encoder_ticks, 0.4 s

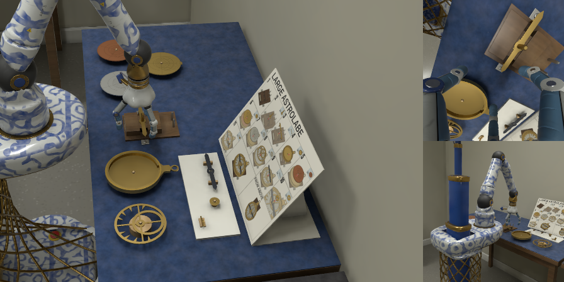R joints -16 20 -15 134 12 26 -11, 383 11 91, 0 0 -100, 100 2 0, 101, tips 0 -59 147, 50 29 147, -50 29 147. Torso joints 531. Base. Camera 265 -1357 1266, 18 72 -67, 98 -19 6
1871,2278,1876,3577,2186,2348,1925,101,0,-59,147,50,29,147,-50,29,147,531,0,0,2048

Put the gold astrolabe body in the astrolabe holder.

2067,2274,1865,3596,2186,2336,1723,142,0,-80,147,71,41,146,-71,41,146,531,0,0,2048
